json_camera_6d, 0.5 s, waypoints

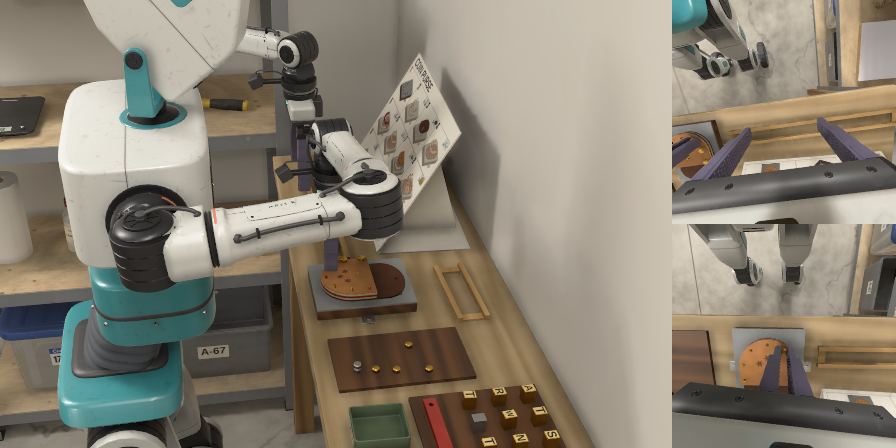R -9 70 1591, -1 85 53, -2 -53 85, 12. L -73 -112 1751, 0 85 53, -15 -52 84, 120. Base. Camera 957, 0 -85 -53
{"right": {"position": [-0.009, 0.070, 1.591], "rotation": [-1.000, 0.006, -0.020, -0.020, -0.527, 0.850], "gripper": 0.012}, "left": {"position": [-0.073, -0.112, 1.751], "rotation": [-0.988, 0.076, -0.131, -0.151, -0.520, 0.840], "gripper": 0.120}, "base": [0.000, 0.000, 0.000]}

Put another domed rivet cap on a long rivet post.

{"right": {"position": [-0.009, 0.071, 1.592], "rotation": [-1.000, 0.006, -0.020, -0.020, -0.527, 0.850], "gripper": 0.027}, "left": {"position": [-0.073, -0.112, 1.751], "rotation": [-0.989, 0.076, -0.131, -0.151, -0.521, 0.840], "gripper": 0.120}, "base": [0.000, 0.000, 0.000]}
